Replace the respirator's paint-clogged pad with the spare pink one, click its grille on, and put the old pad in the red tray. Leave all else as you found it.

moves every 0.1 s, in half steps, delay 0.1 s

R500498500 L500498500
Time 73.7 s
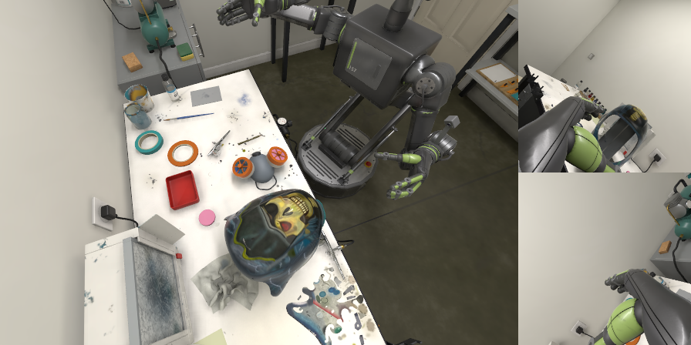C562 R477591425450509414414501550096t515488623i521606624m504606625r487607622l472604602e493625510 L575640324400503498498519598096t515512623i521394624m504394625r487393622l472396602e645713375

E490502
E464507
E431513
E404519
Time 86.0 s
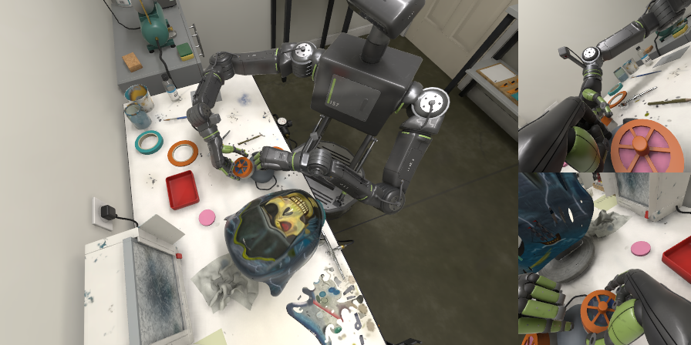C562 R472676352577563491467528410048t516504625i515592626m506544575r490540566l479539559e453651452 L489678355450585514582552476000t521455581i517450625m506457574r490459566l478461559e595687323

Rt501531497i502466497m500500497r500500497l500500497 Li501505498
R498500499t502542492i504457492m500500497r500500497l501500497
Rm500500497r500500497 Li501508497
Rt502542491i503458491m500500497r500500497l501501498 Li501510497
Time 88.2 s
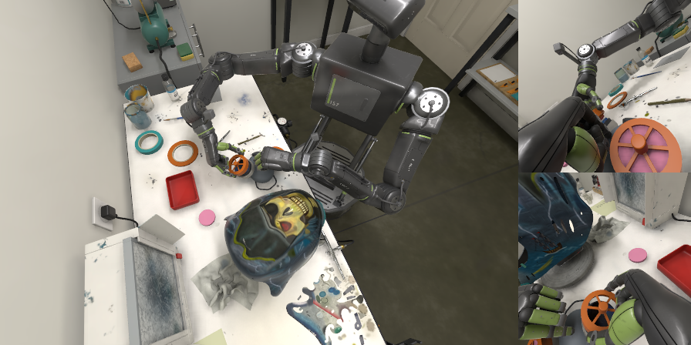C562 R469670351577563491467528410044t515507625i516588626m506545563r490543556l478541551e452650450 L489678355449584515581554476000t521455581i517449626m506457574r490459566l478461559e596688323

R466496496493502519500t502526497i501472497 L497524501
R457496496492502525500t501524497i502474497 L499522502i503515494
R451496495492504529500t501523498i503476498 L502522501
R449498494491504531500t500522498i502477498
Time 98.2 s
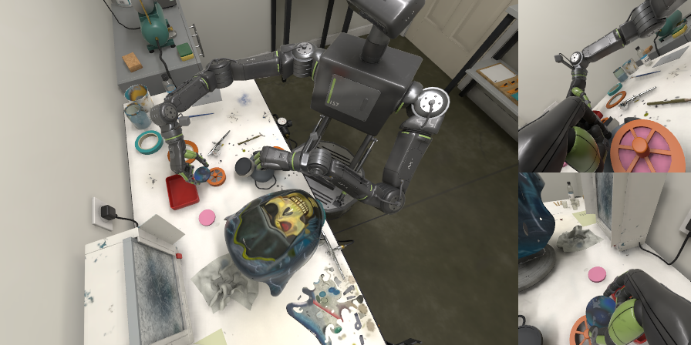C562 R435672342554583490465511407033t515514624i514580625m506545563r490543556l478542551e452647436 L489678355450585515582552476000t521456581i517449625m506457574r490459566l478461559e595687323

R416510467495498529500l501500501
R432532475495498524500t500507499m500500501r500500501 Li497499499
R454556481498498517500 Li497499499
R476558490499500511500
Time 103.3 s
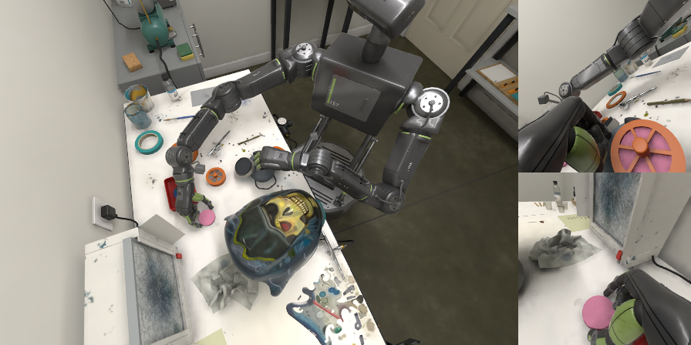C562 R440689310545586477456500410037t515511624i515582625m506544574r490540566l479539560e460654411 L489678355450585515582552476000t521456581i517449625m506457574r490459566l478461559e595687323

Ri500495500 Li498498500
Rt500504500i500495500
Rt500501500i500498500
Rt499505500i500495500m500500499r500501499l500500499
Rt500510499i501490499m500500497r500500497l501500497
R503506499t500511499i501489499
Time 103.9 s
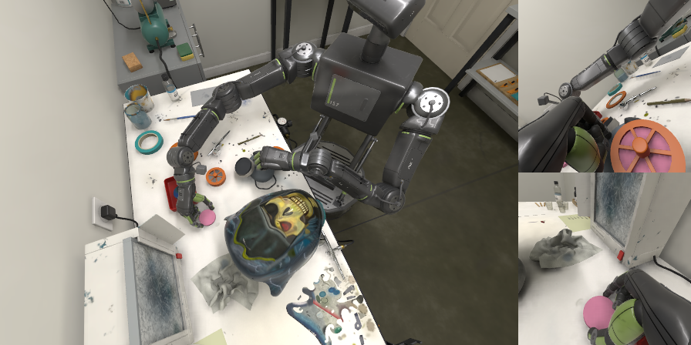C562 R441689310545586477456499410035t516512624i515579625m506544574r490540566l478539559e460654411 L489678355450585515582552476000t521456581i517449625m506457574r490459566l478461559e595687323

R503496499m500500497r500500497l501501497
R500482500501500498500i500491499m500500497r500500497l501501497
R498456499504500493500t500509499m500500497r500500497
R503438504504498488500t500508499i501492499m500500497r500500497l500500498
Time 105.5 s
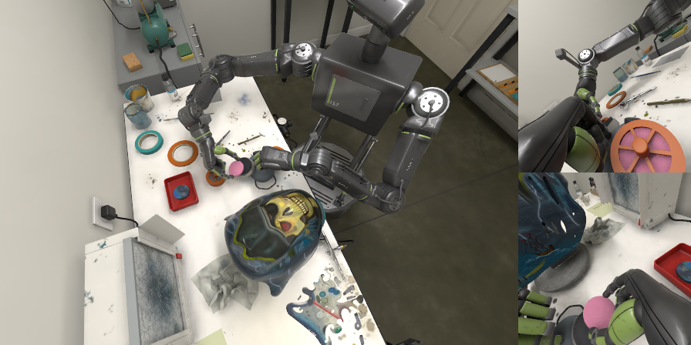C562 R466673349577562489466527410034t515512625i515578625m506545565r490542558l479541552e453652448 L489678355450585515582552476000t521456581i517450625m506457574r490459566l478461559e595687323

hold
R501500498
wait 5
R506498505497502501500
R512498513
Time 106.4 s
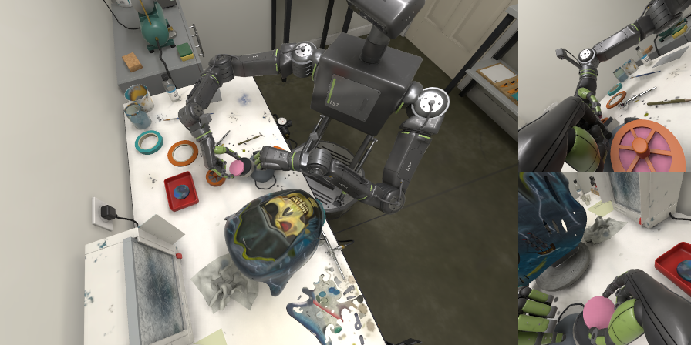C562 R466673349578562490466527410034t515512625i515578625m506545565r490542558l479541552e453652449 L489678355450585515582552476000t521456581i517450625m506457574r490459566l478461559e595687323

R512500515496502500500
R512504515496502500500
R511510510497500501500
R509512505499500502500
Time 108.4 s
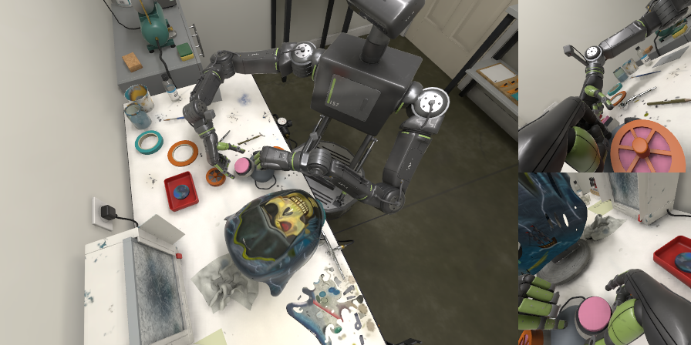C562 R466674354577563488465526410059t515496625i515597626m506544574r490540565l479538558e453652455 L489678355450585515582552476000t521456581i517450625m506457574r490459566l478461559e595687323

R416490493492504529500e496486489
R419498492492504534500l500501501e497488492
R432510493492504534500e499496497
R447518494493502532500e501502503
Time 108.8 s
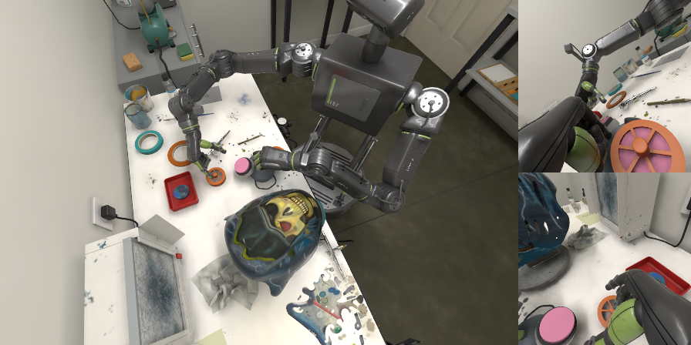C562 R448673353562577483459513410060t515495625i515598626m506544574r490540566l478539559e453649453 L489678355450585515582552476000t521456581i517450625m506457574r490459566l478461559e595687323

R471524496495502524500e502504510
R489526499496502516500e502502514
R500516500498502508500
hold
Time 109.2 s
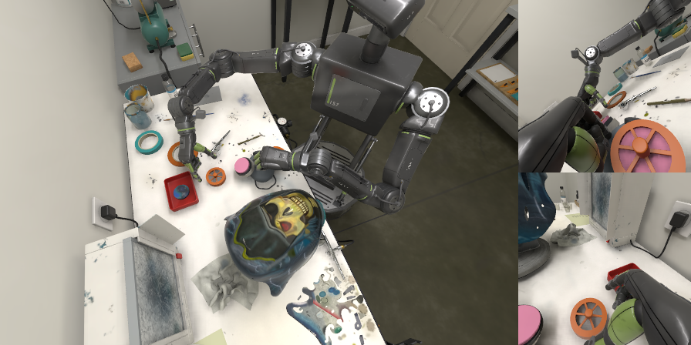C562 R440678352546586478456501410060t515495625i515598626m506544574r490540566l478539560e453650454 L489678355450585515582552476000t521456581i517450625m506457574r490459566l478461559e595687323

R501500498
hold
R501500498
R508510497
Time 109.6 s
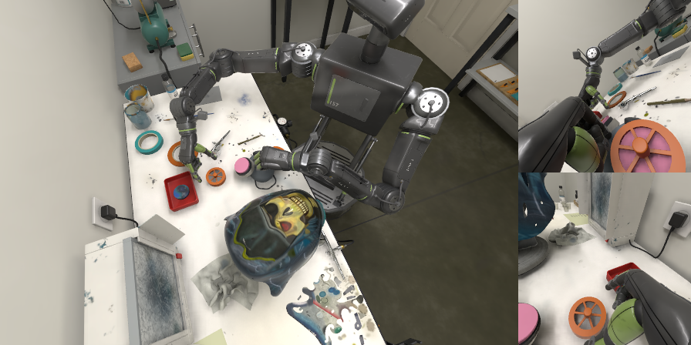C562 R440679352545586478456500410060t515495625i515598626m506544574r490540566l478539560e453650455 L489678355450585515582552476000t521456581i517450625m506457574r490459566l478461559e595687323

R514522494
R518528491
R518526491t500504500i500496500
R515524492
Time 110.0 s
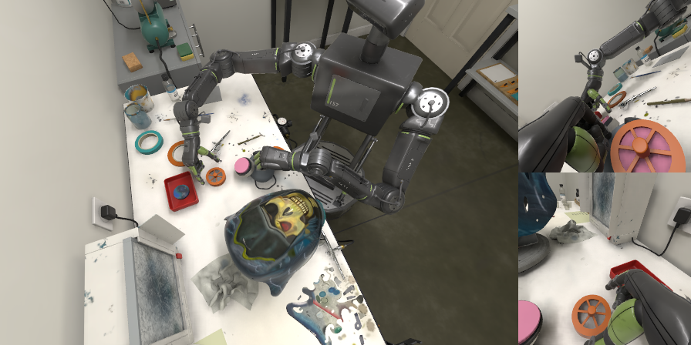C562 R442683351545586478456500410060t515495625i515598626m506544574r490540566l478539560e453651455 L489678355450585515582552476000t521456581i517450625m506457574r490459566l478461559e595687323

R512520495501498503500i500496500
R510518494t500503500i500496500
R507514495500500500500t500503500i500496500
R506508496t500503500i500496500
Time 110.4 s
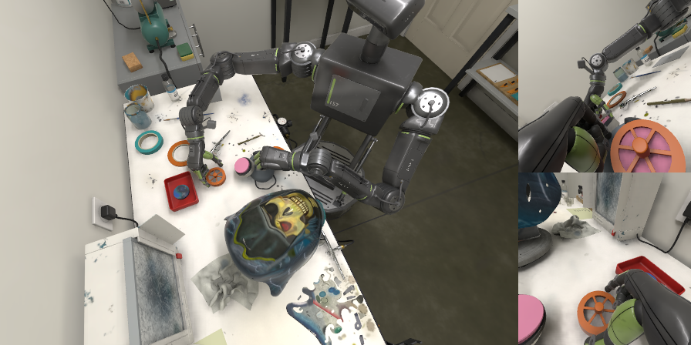C562 R445688350544587478456500410053t515500625i515592626m506544574r490540566l478539560e453652454 L489678355450585515582552476000t521456581i517450625m506457574r490459566l478461559e595687323

Rt500503500i500496500
Rt500503500i500496500
hold
Rt500515500i500485500m500500498r500500498l501500498
Rt501527499i502474498m500500497r500500497
R498496499t501531497i502470496m500500497r500500497l501500497
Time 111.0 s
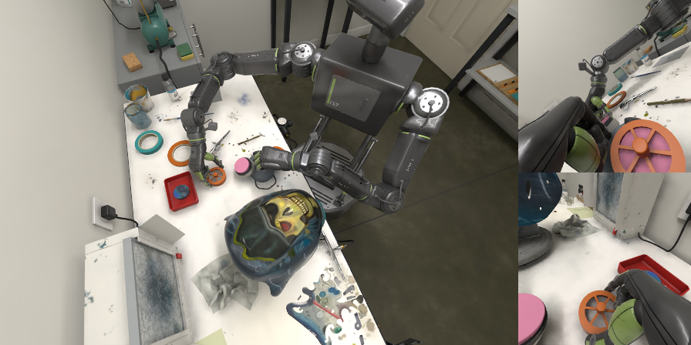C562 R446689349545587478456500410047t515503625i515587626m506544573r490540566l479539559e453653455 L489678355450585515582552476000t521456581i517450625m506457574r490459566l478461559e595687323

R498486499501500498500t502532496i503470495m500500497r500500497
R501474498502500496500i502470495m500500497r500500497l501500498
R501456498504498488500m500500497r500500497l500500498
R501442498506498479500m500500497r500500497l500500498
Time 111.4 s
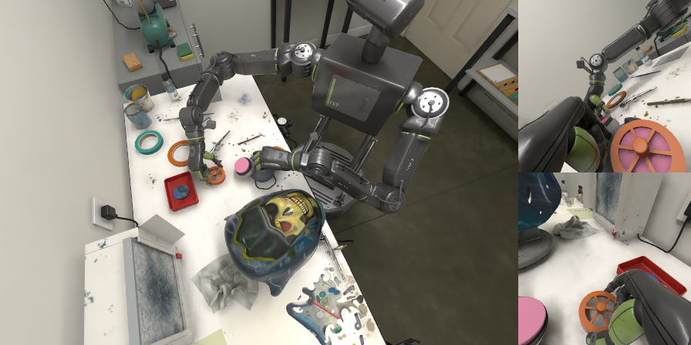C562 R446686349546586479456501410043t515507625i516585626m506544569r490540562l479539556e453652454 L489678355450585515582552476000t521456581i517450625m506457574r490459566l478461559e595687323

R514440498508496471500
R534448499508496466500t501529496m500500497r500501497l500501498 Li499498500
R554466500508496466500
R566482502509496469500m500500497r500501498l500501498
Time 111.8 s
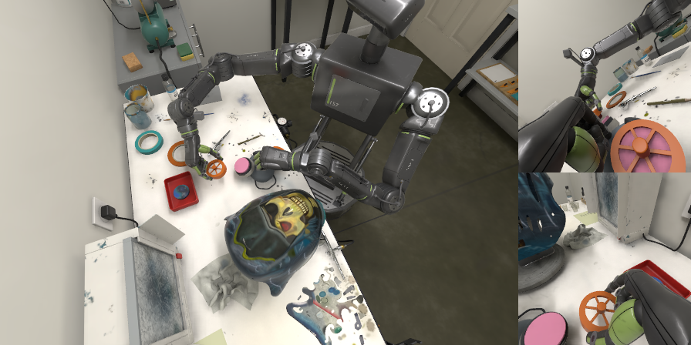C562 R450674350563576484460514410042t516507625i515585625m506544566r490540559l479540554e452650449 L489678355450585515582552476000t521456581i517450625m506457574r490459566l478461559e595687323

R559494503508498475500
R541500503505498482500
R522500500m500501499r500501499l500501499
hold
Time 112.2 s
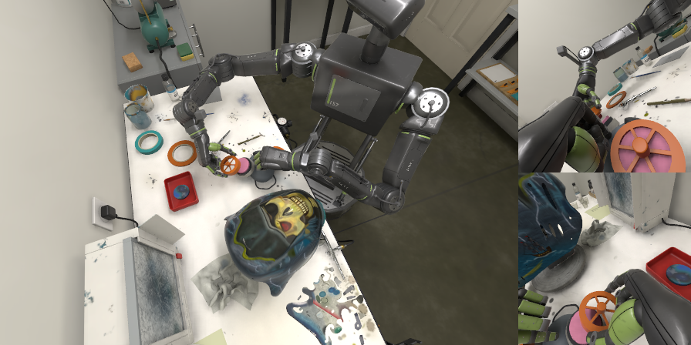C562 R462671351577563489466526410042t516507625i515585625m506544563r490541557l478541552e453651449 L489678355450585515582552476000t521456581i517450625m506457574r490459566l478461559e595687323

hold
Rt500529496r499501499
R503500499501500498500
R511500501505498498500
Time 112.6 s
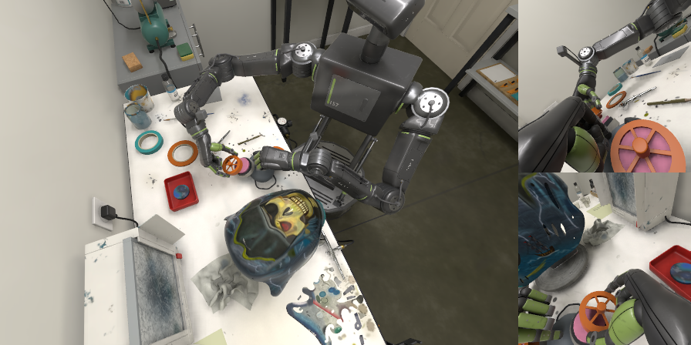C562 R463671351577562490466527410043t515507625i515585625m506545562r490542556l478542551e453651449 L489678355450585515582552476000t521456581i517450625m506457574r490459566l478461559e595687323

R520500501509498496500
R525502499509498496500e499492497
R524506501509496496500
R517510502
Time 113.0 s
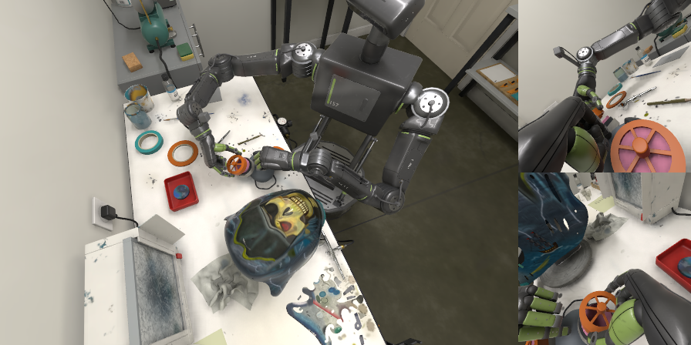C562 R467672351579560494469533411043t515507625i515585625m506545562r490543556l478542551e452651448 L489678355450585515582552476000t521456581i517450625m506457574r490459566l478461559e595687323

R512514504
R507514504
R505510503
R505506503
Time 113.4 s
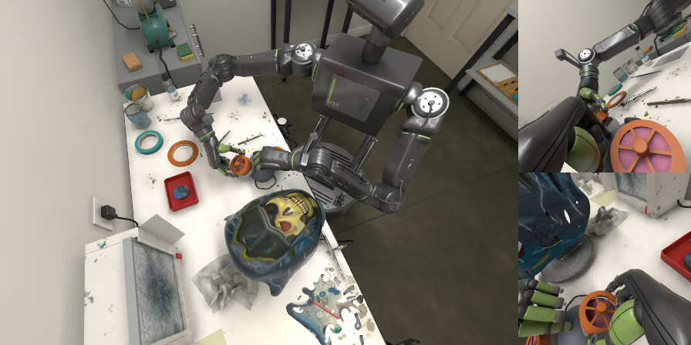C562 R470675352580560496470534411045t514505625i515586625m506545562r490543556l478542551e453651449 L489678355450585515582552476000t521456581i517450625m506457574r490459566l478461559e595687323

R505502503497502501500
R504502504495502502500
R504502504494502504500
R505506503493502505500
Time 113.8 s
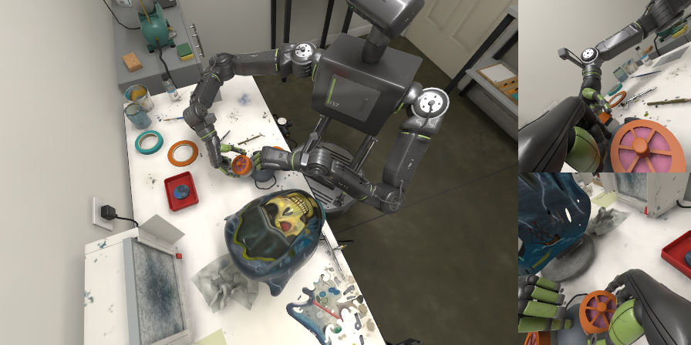C562 R471676353579561493469532410046t514505624i515587625m506545562r490543556l478542551e453652451 L489678355450585515582552476000t521456581i517450625m506457574r490459566l478461559e595687323

R506510501494502504500
R506512501495502502500
R508516502
R508520502
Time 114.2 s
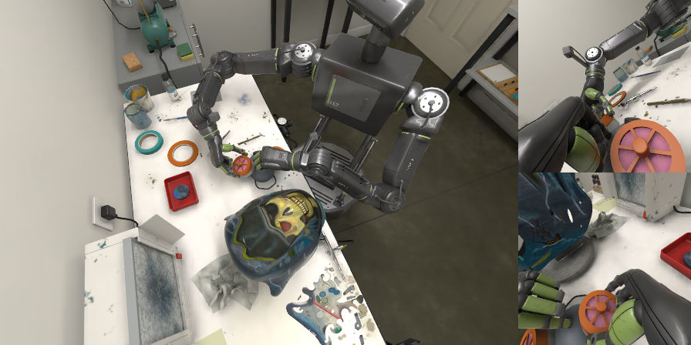C562 R471677353578562489466526410046t515505625i515586625m506545562r490543556l478542551e453652455 L489678355450585515582552476000t521456581i517450625m506457574r490459566l478461559e595687323

R511522501
hold
Rt500532496r500501500
R511518501
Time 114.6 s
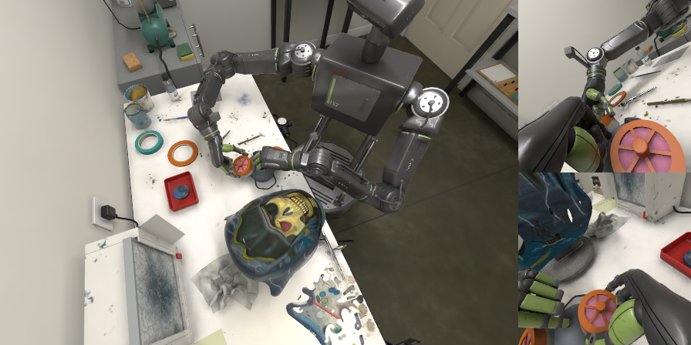C562 R471677353578562488466525409046t518504624i516586625m506545562r490543556l478542551e453652455 L489678355450585515582552476000t521456581i517450625m506457574r490459566l478461559e595687323

hold
R511516501
R507510499
R505504498
R503498499
R499494497503500499500
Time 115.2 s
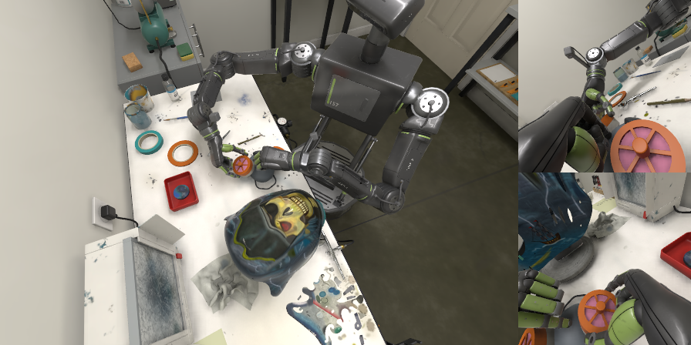C562 R471677353578562489466526409046t517505624i515586625m506545562r490543556l478542551e453652455 L489678355450585515582552476000t521456581i517450625m506457574r490459566l478461559e595687323

R499494497
Li499498500
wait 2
R500498500t501516500i501484500
R500500500t501500500i500500501 Li499498500
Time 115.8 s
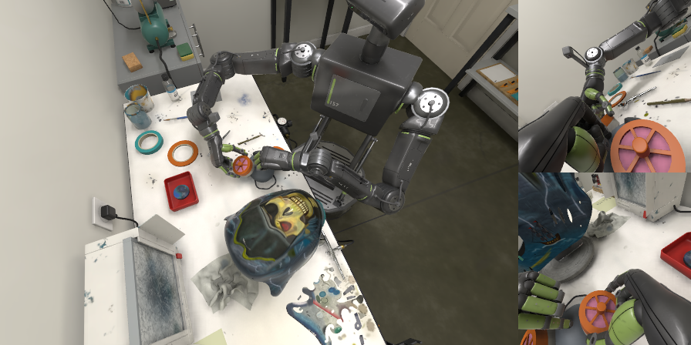C562 R471677353578562489466527410046t515505624i514586625m506545562r490543556l478542551e453652454 L489678355450585515582552476000t521456581i517449625m506457574r490459566l478461559e595687323

Rt500498500i500502500 Li499498500
Rt500496500i500503500 L501518498i499498500
Rt499491500i500510500m500499503r500499502l500499501 L501510498i499498500
Rt500486499i501517498m500499506r500500504l500500503 L498500499i499498500
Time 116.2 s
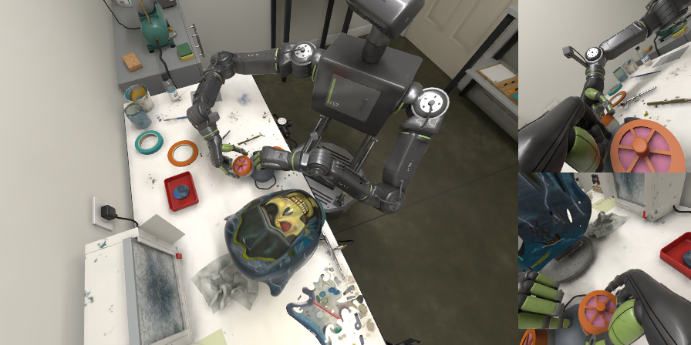C562 R471677353578562489466527410052t516501624i514591626m506545562r490543556l478542551e453652455 L489678355450585515582552476000t521456581i517449625m506457574r490459566l478461559e595687323

Rt500490499i501512498r500499504l500499503 L498490499i499498500
R501496498i501504499m500500506r500497504l501498506 L503480499i499497500
R490486502m500500506r500497504 L504462500i499497500
R477474506r500499505l500500503 L505446503i499500500
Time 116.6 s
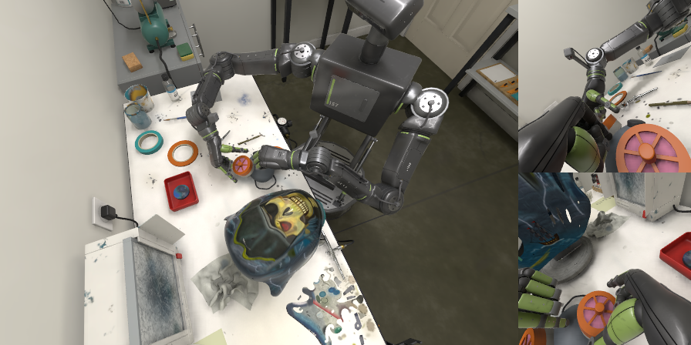C562 R470677353578562490466527410070t516489623i515605624m506544570r490541561l478540556e453652454 L489675355452586514583551476000t521456581i517451625m506457574r490459566l478461559e594686322

R458460512m500500503l500500502 L509432500i500501500e486454479
R444452519r500500502l501500501 L515430496e497438467
R442450531r500500501 L517442497e500448473
R450454537l501500501 L514462498
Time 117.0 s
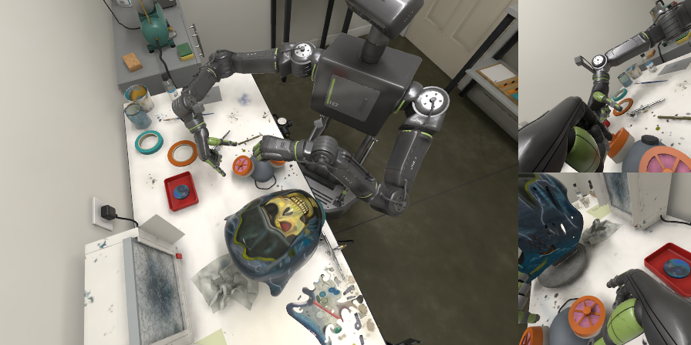C562 R460668356578562489466527410070t516489623i515604624m506544574r490540565l478539559e453650454 L491661354452586514583550476000t521456581i517452625m506457574r490459566l478461559e592676317

R463462533 L509478500
R477476524
R490488511
R499494502
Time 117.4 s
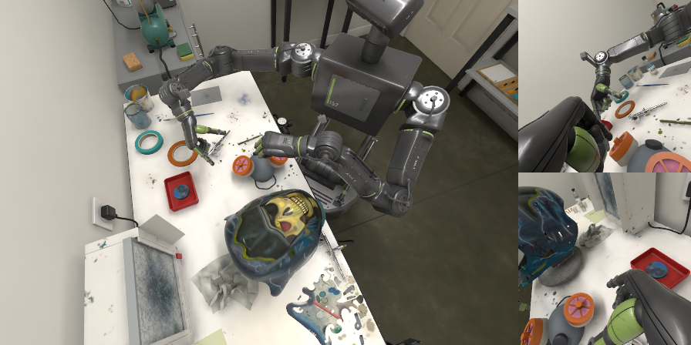C562 R452661363578562489466527410070t516489623i515604624m506544574r490540566l479539560e453647456 L492658354452586514583551476000t521456581i517452625m506457574r490459566l478461559e592672315

hold
hold
R502498501
hold
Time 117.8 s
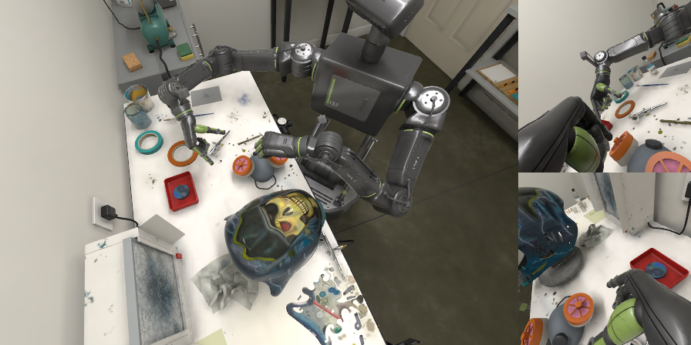C562 R452661363578562490466527410070t516489623i515604624m506544574r490540566l479539560e453647455 L492658354452586514583551476000t521456581i517452625m506457574r490459566l478461559e592672315

hold
hold
hold
hold
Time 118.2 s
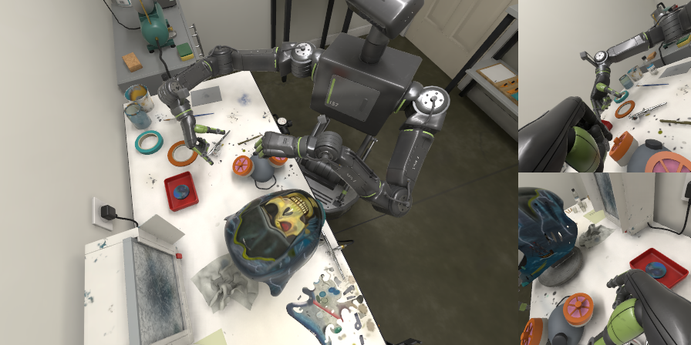C562 R452661363578562490466527410070t516489623i515604624m506544574r490540566l479539560e453647455 L492658354452586514583551476000t521456581i517452625m506457574r490459566l478461559e592672315

done
